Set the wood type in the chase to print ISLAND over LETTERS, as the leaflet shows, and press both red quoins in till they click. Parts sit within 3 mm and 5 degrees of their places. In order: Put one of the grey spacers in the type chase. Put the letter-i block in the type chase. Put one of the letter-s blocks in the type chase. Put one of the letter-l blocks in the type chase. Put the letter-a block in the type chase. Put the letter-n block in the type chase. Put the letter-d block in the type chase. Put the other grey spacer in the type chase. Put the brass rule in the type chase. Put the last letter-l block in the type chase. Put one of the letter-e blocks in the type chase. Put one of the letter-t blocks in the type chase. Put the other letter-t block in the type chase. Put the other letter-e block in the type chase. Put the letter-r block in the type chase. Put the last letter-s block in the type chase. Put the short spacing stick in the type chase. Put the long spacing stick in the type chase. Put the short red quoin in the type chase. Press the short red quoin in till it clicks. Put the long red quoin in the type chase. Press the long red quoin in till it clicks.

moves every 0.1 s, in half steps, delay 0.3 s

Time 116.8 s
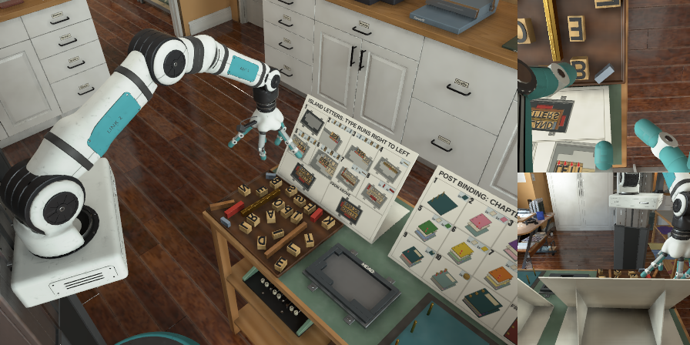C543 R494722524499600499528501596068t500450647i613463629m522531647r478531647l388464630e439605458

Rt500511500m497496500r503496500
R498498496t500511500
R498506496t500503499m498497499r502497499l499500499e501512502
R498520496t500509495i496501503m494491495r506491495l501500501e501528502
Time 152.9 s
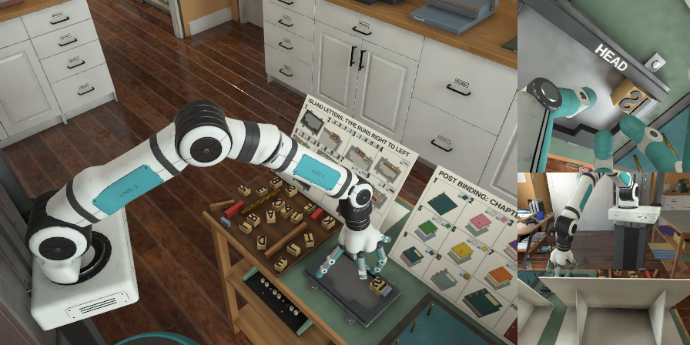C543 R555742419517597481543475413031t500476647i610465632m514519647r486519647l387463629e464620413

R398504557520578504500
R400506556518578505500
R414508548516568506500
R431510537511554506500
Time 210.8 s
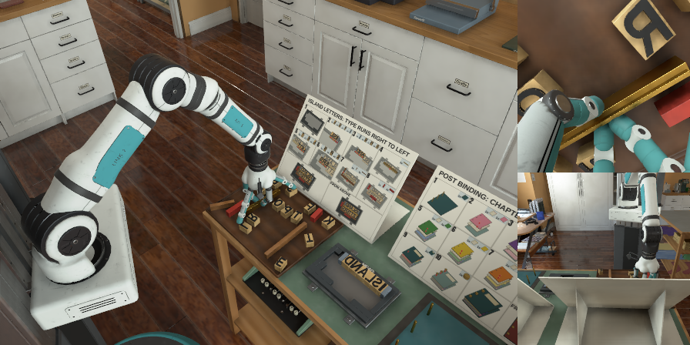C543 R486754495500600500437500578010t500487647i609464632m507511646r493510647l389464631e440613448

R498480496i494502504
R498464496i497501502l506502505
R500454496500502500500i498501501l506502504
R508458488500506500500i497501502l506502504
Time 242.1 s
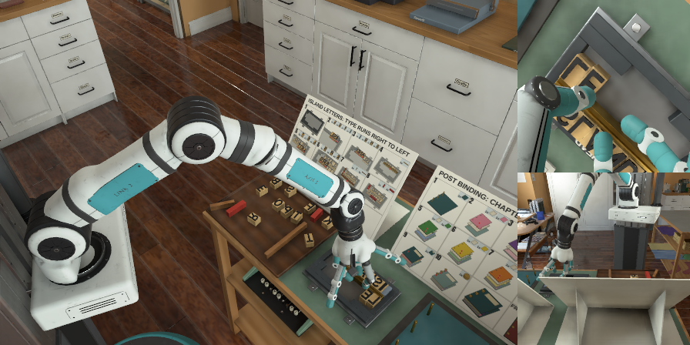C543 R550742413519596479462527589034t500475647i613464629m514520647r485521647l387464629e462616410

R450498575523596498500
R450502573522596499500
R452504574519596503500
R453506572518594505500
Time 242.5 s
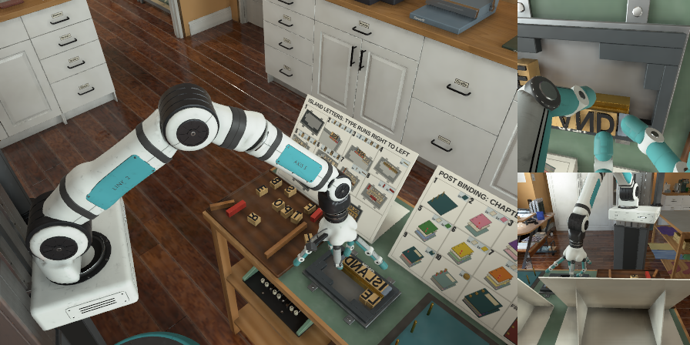C543 R541741427513598485521512597034t500475647i613464629m514520647r485520647l387464629e458612416

R460508562515582504500
R465508549511566504500
R475510533509548505500
R485514520506530504500
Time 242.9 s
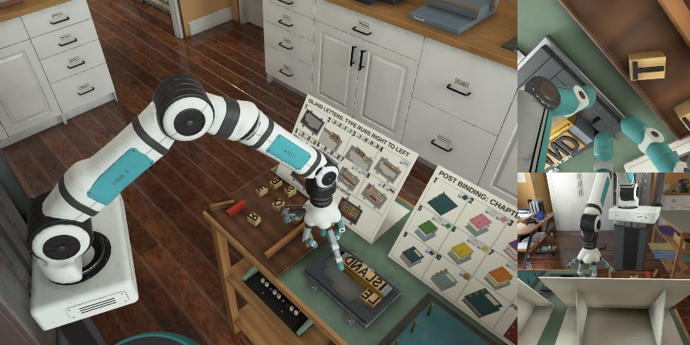C543 R529742446504600495586499552034t500475647i613464629m514520647r485520647l387464629e456611421

R493508508503514501500
R496502502
hold
R499498498
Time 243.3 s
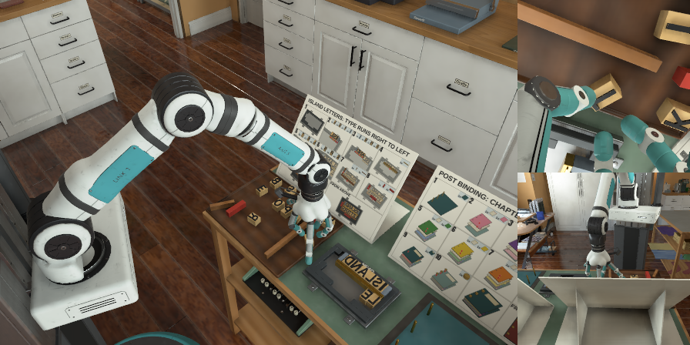C543 R523745455500600500599500516034t500475647i613464629m514520647r485520647l387464629e455612425

hold
hold
hold
R500498496
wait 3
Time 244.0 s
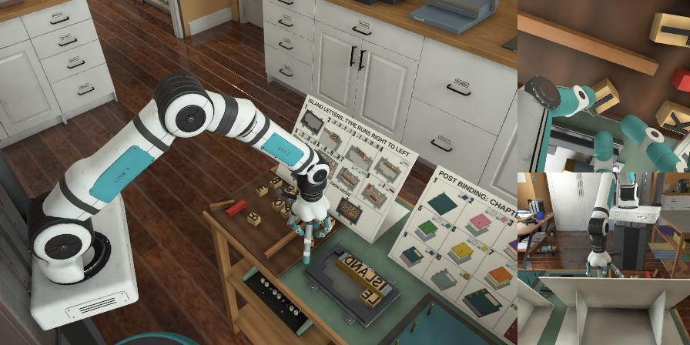C543 R523746455500600500599500514034t500475647i613464629m514520647r485520647l387464629e455612425

R499510498500502500500
R499522498
R499526498
R499522498
R497516497
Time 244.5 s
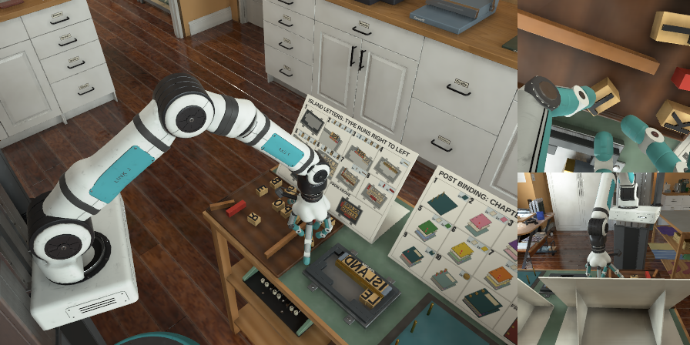C543 R523746455500600500599500514034t500475647i613464629m514520647r485520647l387464629e455613425

R497508497
hold
R499500498
hold
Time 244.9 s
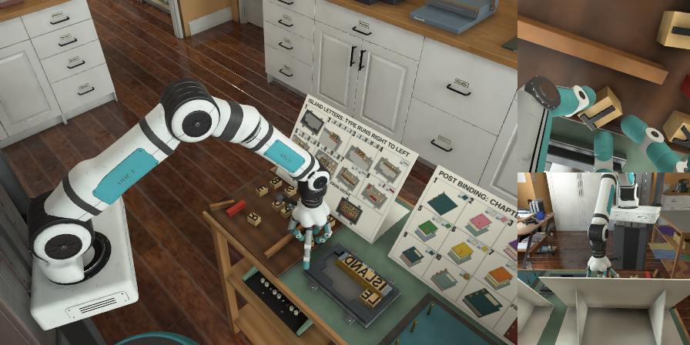C543 R523752455500600500599500513034t500475647i613464629m514520647r485520647l387464629e457616426

hold
Rt500502500m499498500r501498500
Rt500505500m497496500r503496500
Rm497496500r503496500
Rt500505500m497496500r504495500
Rt500505500m496495500r504495500
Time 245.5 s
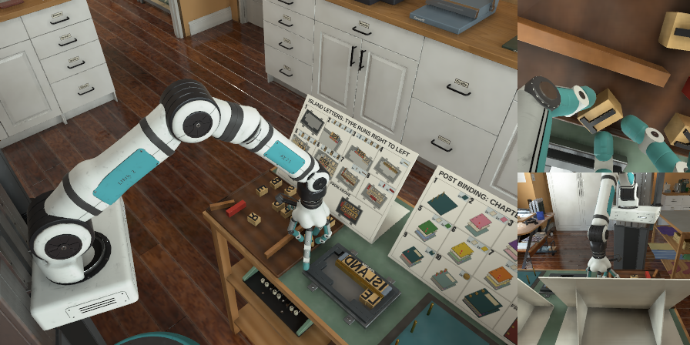C543 R523753455500600500599500513034t500475647i613464629m514520647r485520647l387464629e457617426

Rt500501499m499499499r501499499
Rt500503498i498500502m498497498r501498498l502501502
R499492498t500503498i495501504m499498498l505501504
R499480498l505501505
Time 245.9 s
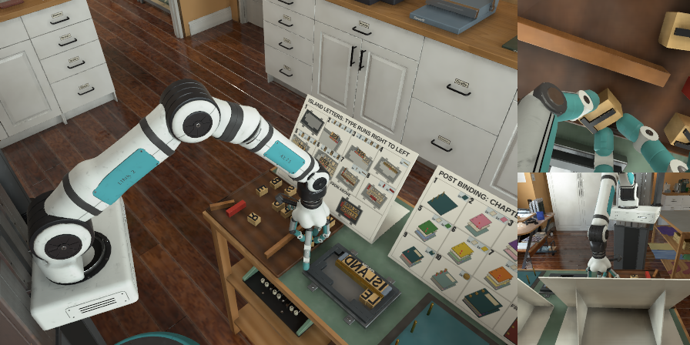C543 R523752455500600500599500513024t500480647i613464629m511516648r489516648l387464629e457617426

R498464496i497501503m500498499r500498499l505501504
R498456496i497501503l504501503
R503462492500490500500
R510474482500478500500i500500499
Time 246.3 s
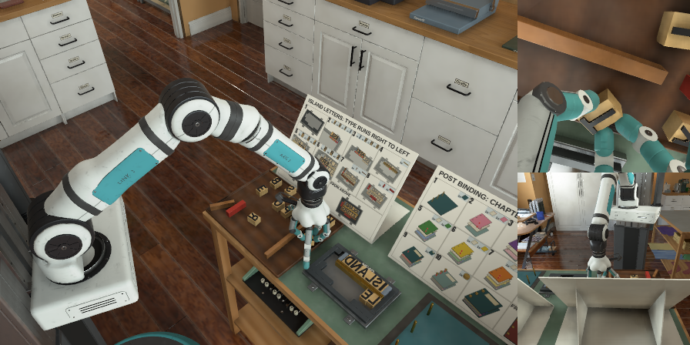C543 R523751455500600500599500513023t500480647i608465633m511516647r489516647l391464632e457616426

R517482468501460502500
R523486459501444502500
R528488450500428500500
R530490440500416500500
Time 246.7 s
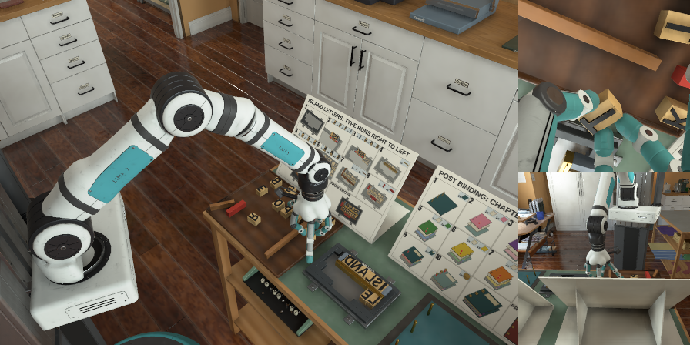C543 R523744454501600500598499519023t500480647i606465635m511516647r489516647l395466635e455611424

R533490437500412500500
R536492438499412498500
R536496438499412498500
R534498439500410500500
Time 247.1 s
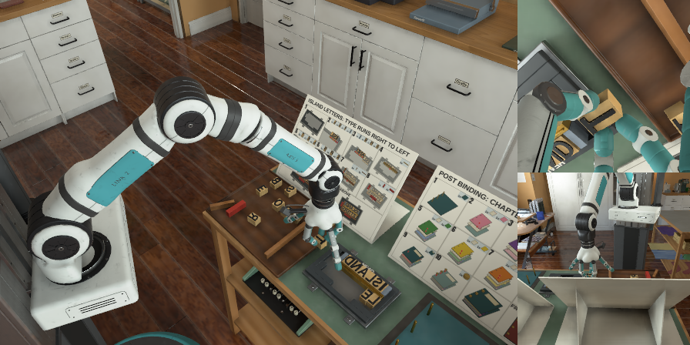C543 R529741445500600500579500561023t500480647i604466637m511516647r489516647l395466635e457611418

R534498439500410500500
R534498439500412500500
R532502440500414500500
R529506447499424498500
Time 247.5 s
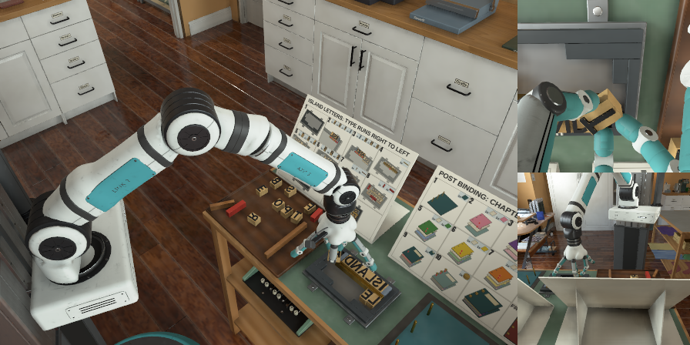C543 R538740430500600500515500599023t500480647i604466637m511516647r489516647l395465635e460614411

R522508457499438498500
R515510469500456500500
R507510481500474500500
R503506492499488498500
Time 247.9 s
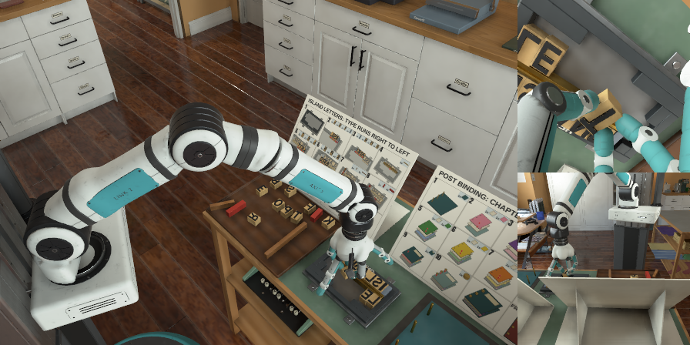C543 R545741417500600500454500589023t500480647i604466637m511516647r489516647l395465635e464618405

hold
hold
hold
hold
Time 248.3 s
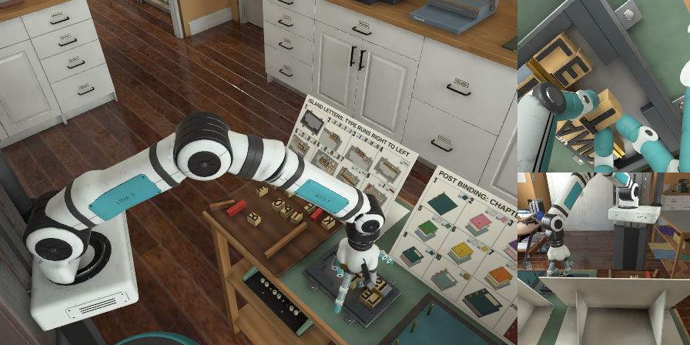C543 R548743413500600500435500576023t500480647i604466637m511516647r489516647l395465635e466620403

hold
R497498499
hold
R498498501
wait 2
R497514497
R497528497502498499500
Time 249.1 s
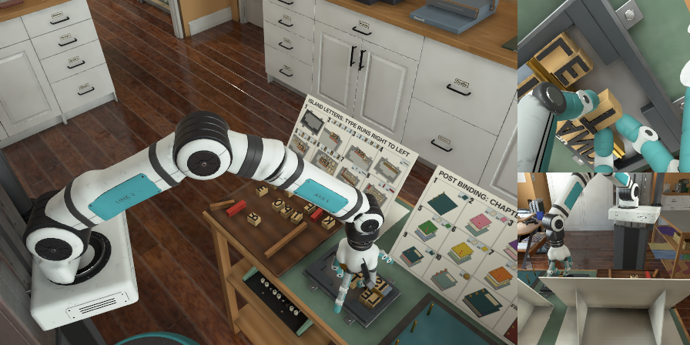C543 R548743413500600500435500576023t500480647i604466637m511516647r489516647l395465635e466620404

R500530500
R503522501
R501514502
R500508500
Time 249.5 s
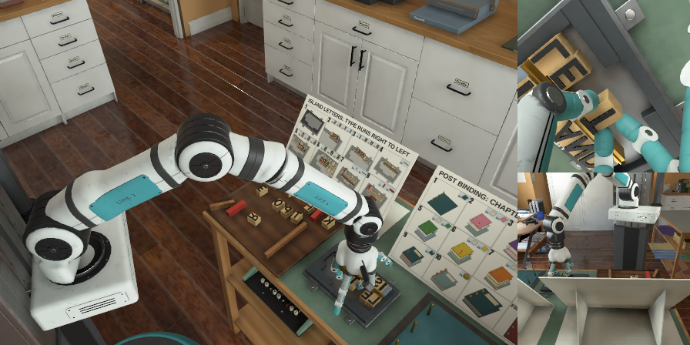C543 R547747413500600500434500575023t500480647i604466637m511516647r489516647l395465635e466622404

R498504501
hold
hold
R499498498
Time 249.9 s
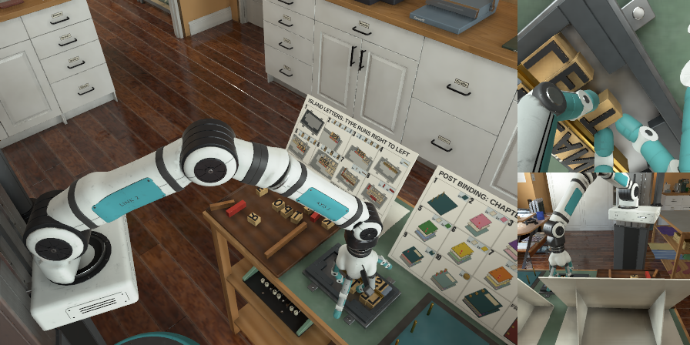C543 R548751413500600500434500575023t500480647i604466637m511516647r489516647l395465635e468625404

Ri503499497r500499500
Rt500501500i501500499m500499500
Rt500499500i501500500m500501500r500501500
hold
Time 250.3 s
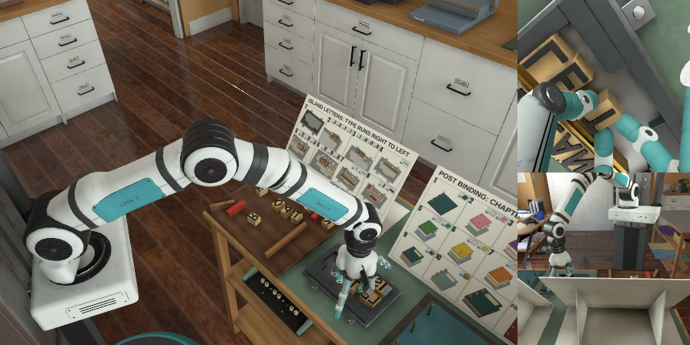C543 R548751413500600500434500575023t500480647i604466637m511516647r489516647l395465635e468625404

Rt500499500m501501500r499501500
Rt500499500
Rt500497500m502502500r498502500
Ri501499499m502503500l498500499
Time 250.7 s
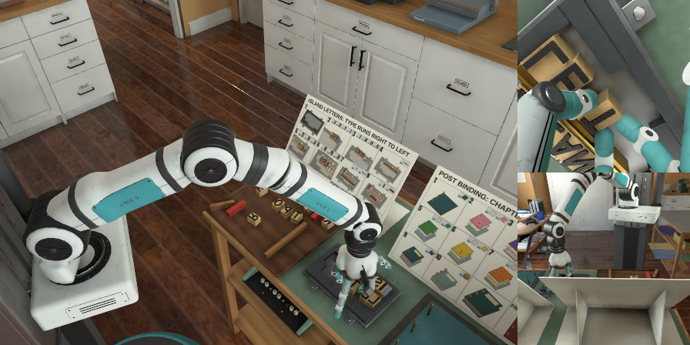C543 R548751413500600500434500575025t500479647i603467638m511516647r489517647l395465635e468625404

Ri505498496l495499496
Ri507498494r499501500l495498496
R497498499497500499500l496499496
R495496498487502491500l498499498
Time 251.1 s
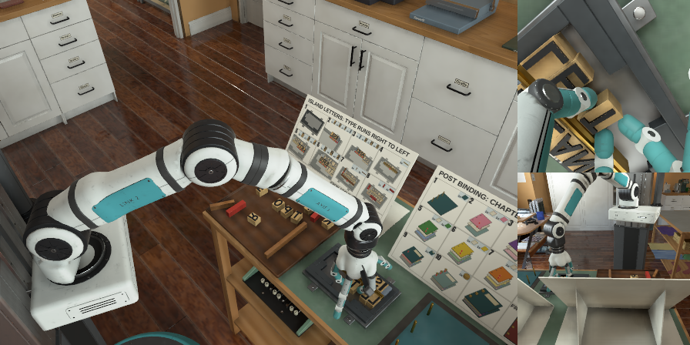C543 R548751413500600500434500575030t500476647i604466636m513518647r487518647l394465635e468625404

R493492499478502481500
R494492501471500476500
R496494502471500474500i503499497l499500499
R503496497481500482500i504499496l499500499
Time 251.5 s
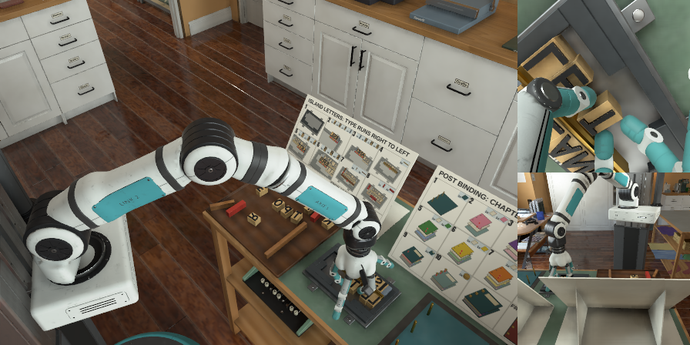C543 R548751413503600496435505576032t500476647i609465633m514520647r486519647l389464631e467624405

R509498487492500493500
R511500482497500497500l499500499
R510500484
R508498490i503499497r499500500
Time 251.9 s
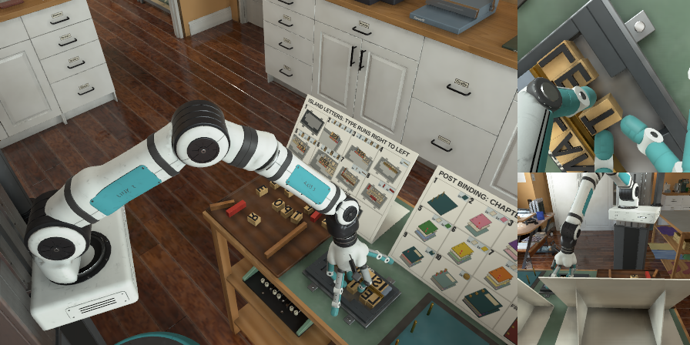C543 R548749413519596478438529573032t500476647i609465632m514520647r486519647l388464630e464619411

R505498491
Ri504498496
Rr498500500
hold
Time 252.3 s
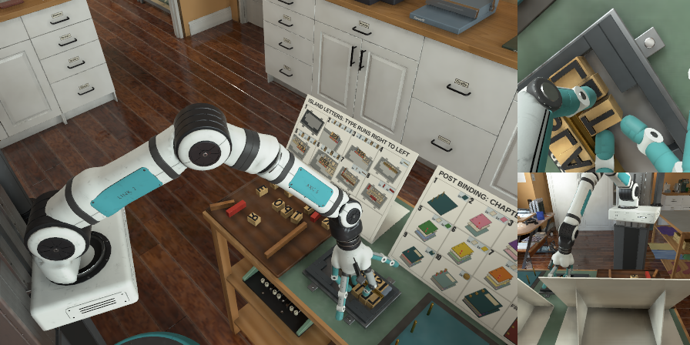C543 R550750410520595477438531572032t500476647i610465632m514520647r487520647l388464629e465620410

Ri502500498
Rt500501499i501500499m500499499r499500500
R498496501i502500498
R495492504t500501500m500499500r499499501
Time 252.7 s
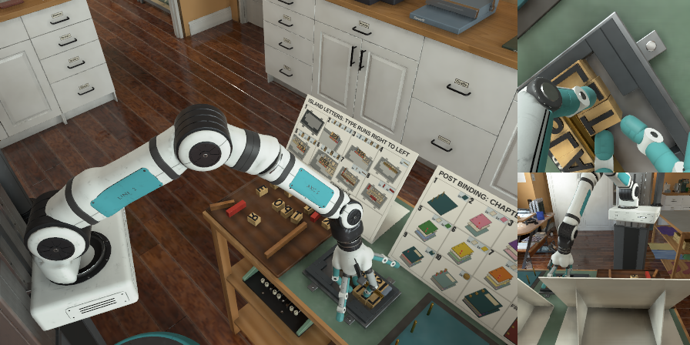C543 R551750409520595477438531572032t500476647i612463630m514520647r487519646l388464629e465620409

R494480505i503499497
R494468505500502500500r501500500
R491470509504510498500
R488480517507522497500i502499498
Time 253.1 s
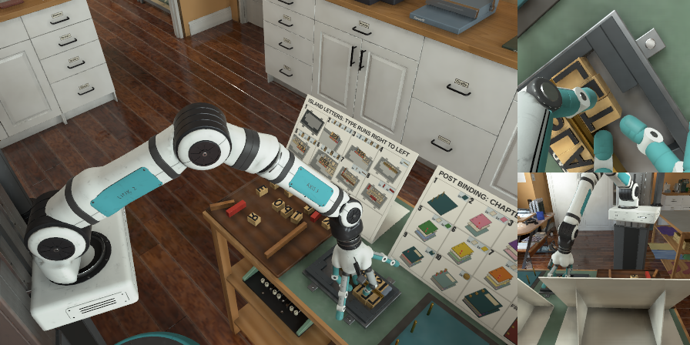C543 R550749410520595477438531572031t500477646i611464631m514519647r486519647l388464629e464620410

R481488531511538495500
R477488546514554492500
R467488559519574489500i500500499
R461490570524588489500
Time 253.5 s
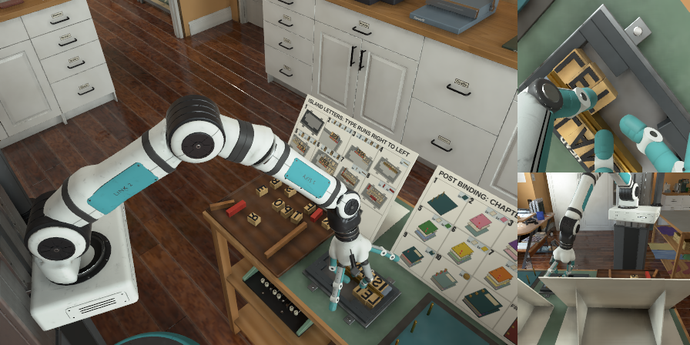C543 R548744413519596478448529580030t500477647i612464630m514519647r487519647l387464629e462616410

R457494574524594489500
R458494576523596492500i502499498
R459496575521596493500i502499498
R459498574521598493500
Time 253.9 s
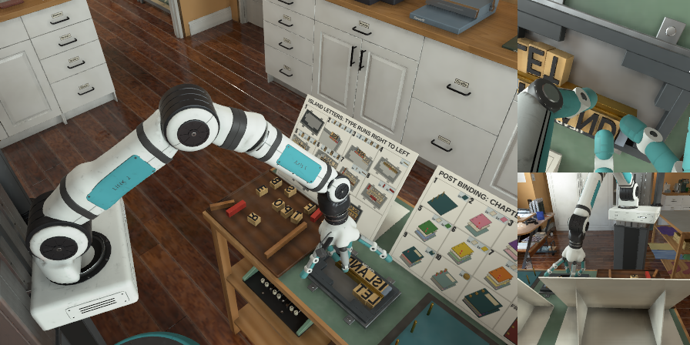C543 R542742425516597482495520598030t500477647i611464631m514519647r487519647l387464629e459613415

R459498574520598495500i504499496
R459498574519598498500
R459502575517598499500
R458504576515598500500
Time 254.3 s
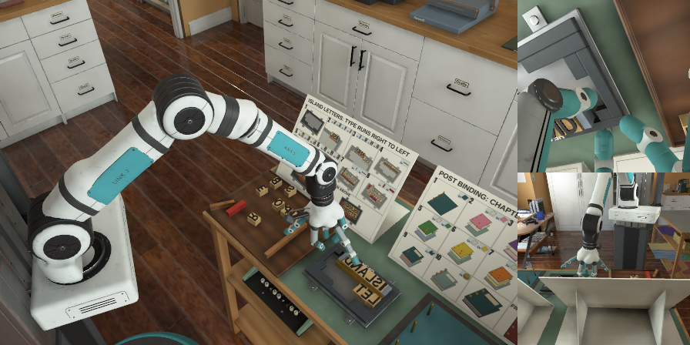C543 R532741444510599488570501571030t500477647i610464632m514519647r487519647l387464629e455611422

R459504574513598501500
R460504571512594503500
R464506562511582504500
R472508550508568503500
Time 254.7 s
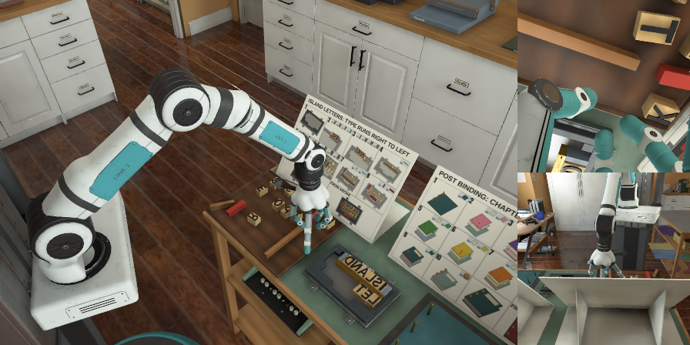C543 R523742461505600494600495504030t500477647i611464631m514519647r487519647l387464629e453612428

R480510533505548502500
R487510519505530502500
R493506508503514501500
hold
